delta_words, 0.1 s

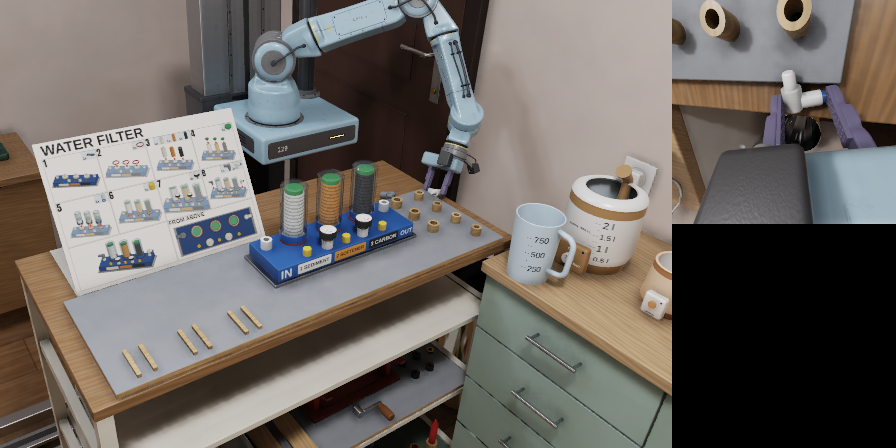R 315 761 1485, -27 85 -45, -73 12 67, 41. Base. Camera 1584, 3 51 86, 100 -5 0

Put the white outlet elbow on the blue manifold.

R close 10 B500500500
